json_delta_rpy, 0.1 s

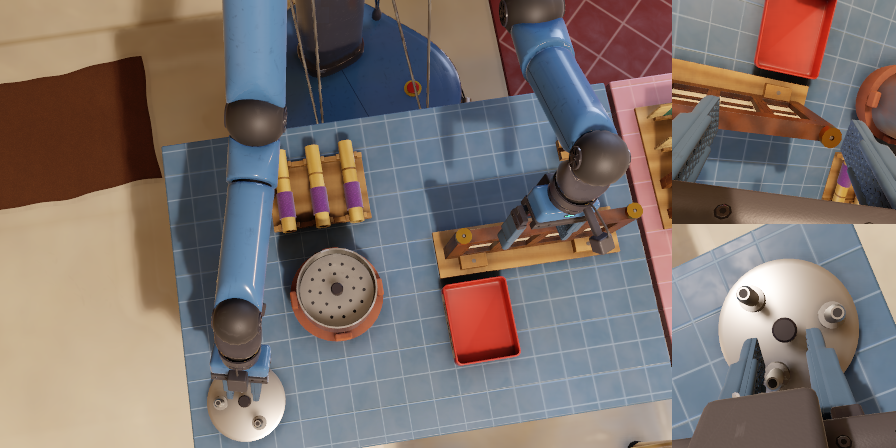R 618 -567 75, 39 -26 -88, -55 -84 0, 35. L 631 -31 267, 16 -28 -95, -29 -93 22, 94. Camera 697 -428 1485, -18 10 -98, 47 88 0

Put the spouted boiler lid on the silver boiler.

{"right": {"position": {"x": 4.2, "y": -2.9, "z": -9.6}}}
